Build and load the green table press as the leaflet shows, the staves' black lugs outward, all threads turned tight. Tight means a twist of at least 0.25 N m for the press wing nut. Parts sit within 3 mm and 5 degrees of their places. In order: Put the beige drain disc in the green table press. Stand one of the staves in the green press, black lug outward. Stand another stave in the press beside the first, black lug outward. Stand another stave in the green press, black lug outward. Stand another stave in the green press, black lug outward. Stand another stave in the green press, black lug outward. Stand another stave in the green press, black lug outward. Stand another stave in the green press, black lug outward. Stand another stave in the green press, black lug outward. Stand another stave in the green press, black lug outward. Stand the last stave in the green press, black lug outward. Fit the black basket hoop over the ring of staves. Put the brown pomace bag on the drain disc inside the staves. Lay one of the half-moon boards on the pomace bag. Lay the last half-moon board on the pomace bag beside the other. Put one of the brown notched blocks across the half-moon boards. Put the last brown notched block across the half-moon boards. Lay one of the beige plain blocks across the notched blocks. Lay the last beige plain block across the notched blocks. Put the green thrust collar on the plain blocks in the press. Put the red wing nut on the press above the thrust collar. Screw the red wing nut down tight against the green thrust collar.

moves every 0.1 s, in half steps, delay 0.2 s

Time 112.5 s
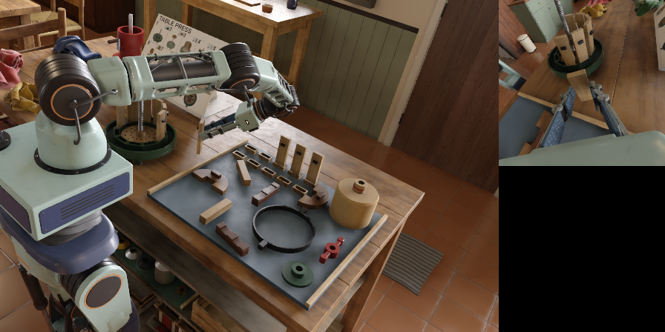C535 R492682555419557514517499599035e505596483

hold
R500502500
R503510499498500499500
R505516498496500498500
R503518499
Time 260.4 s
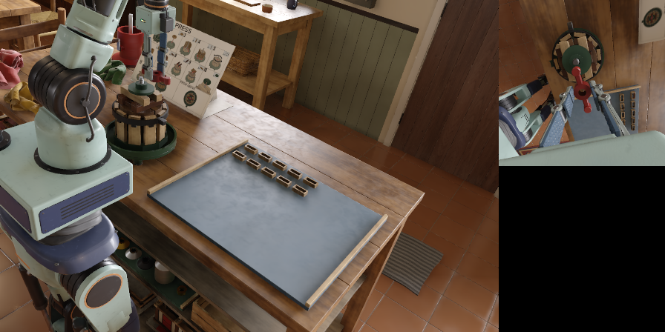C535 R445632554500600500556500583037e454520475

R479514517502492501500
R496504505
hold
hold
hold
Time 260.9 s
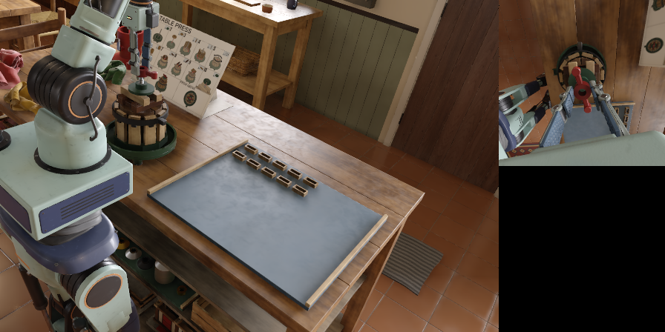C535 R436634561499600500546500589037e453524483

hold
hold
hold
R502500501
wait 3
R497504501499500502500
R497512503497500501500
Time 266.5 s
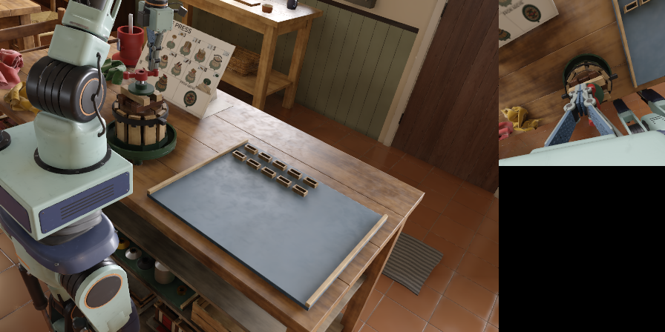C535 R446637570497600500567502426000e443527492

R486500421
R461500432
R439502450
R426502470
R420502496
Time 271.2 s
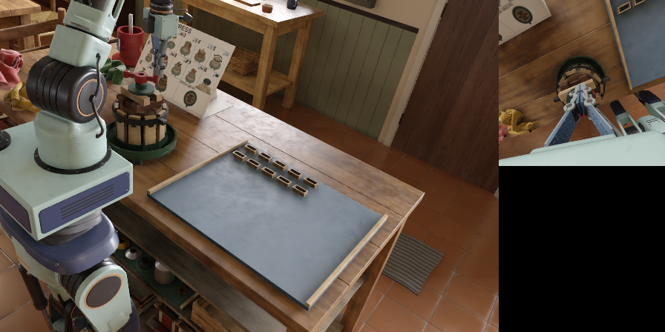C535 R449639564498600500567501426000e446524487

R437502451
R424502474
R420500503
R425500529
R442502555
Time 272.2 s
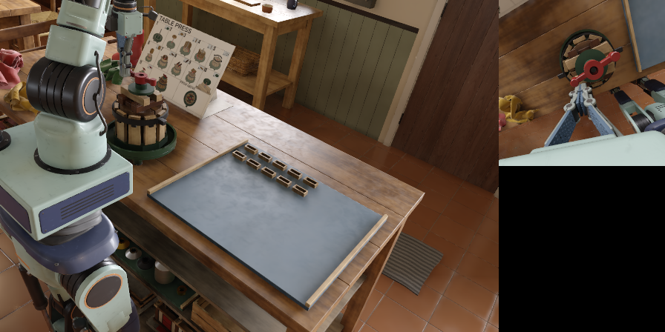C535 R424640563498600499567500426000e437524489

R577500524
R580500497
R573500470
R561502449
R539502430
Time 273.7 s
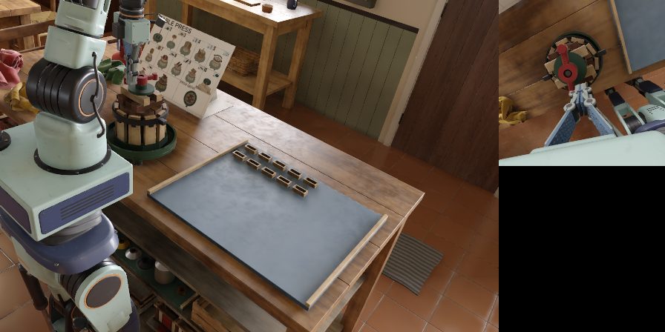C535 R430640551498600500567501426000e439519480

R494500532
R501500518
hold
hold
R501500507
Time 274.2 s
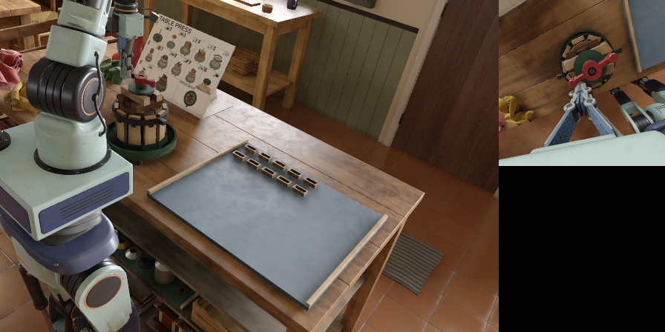C535 R425641560498600499567500426000e438523488

R500498513
R501500512
hold
R501500503
hold
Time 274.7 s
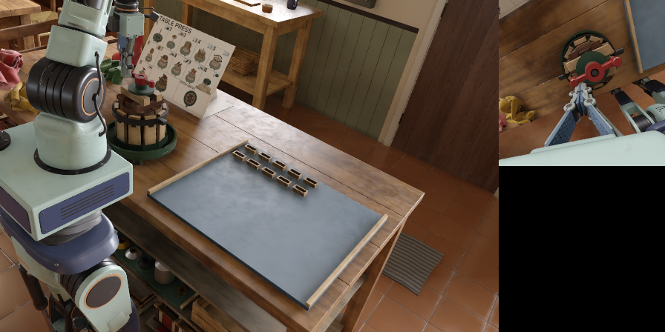C535 R425641562498600499567501426000e438524488

hold
R503500508
R503500512
hold
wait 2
R499488493
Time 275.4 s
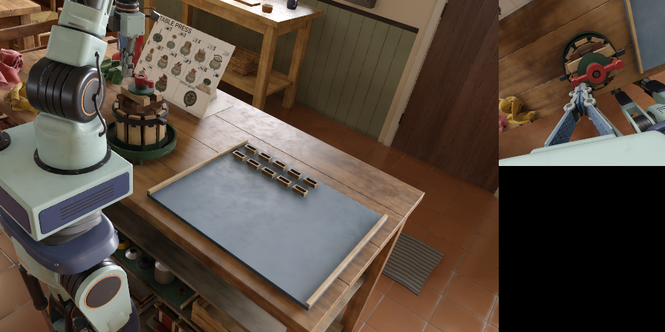C535 R425641563498600499567501426000e438524489

R496472480502500501540
R496440480500500500540
R500412491500500500540
R500408500500500500540
R500424500498500499540
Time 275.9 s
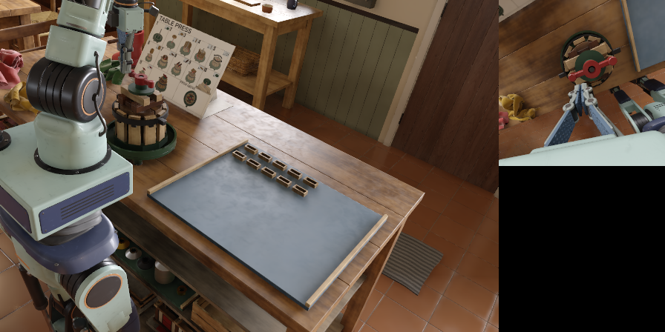C535 R425634560498600500567501426006e437521484

R498458499498500499540
R498486499498500499534
R500500500
hold
hold
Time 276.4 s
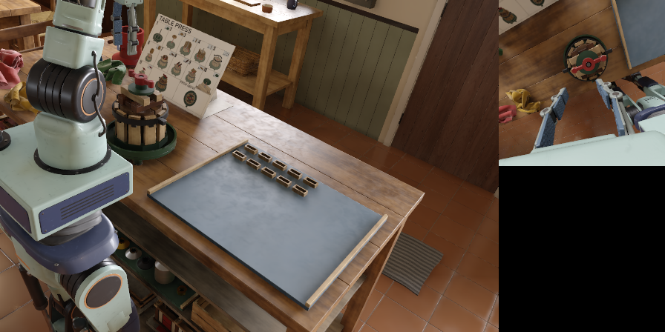C535 R425618560498600499567501426080e436517478

hold
hold
hold
hold
hold
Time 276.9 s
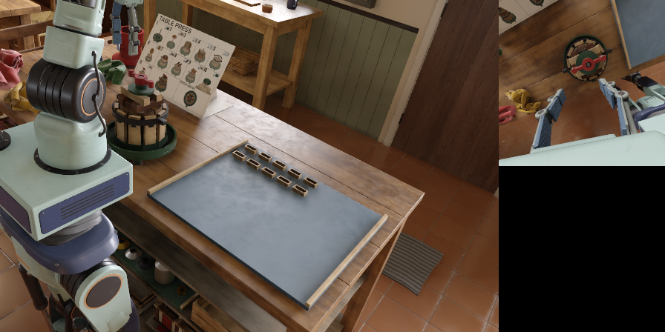C535 R425618560498600499567501426080e436517478

hold
hold
hold
hold
hold
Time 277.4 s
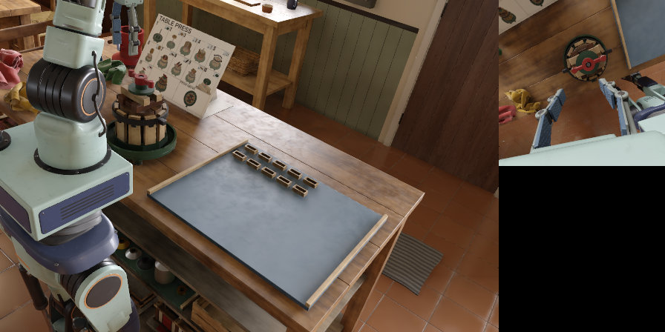C535 R425618560498600499567501426080e436517478

done
